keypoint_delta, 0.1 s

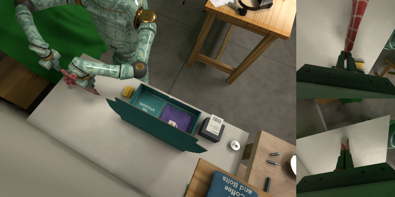R -540 903 583, 0 100 1, 48 -1 88, 2. L -317 902 463, 0 100 1, 47 -1 88, 9. Base. Camera 1864, 2 92 39, 100 -2 0

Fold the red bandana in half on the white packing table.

R499506497498499495502499503 L499506496497499497501499505
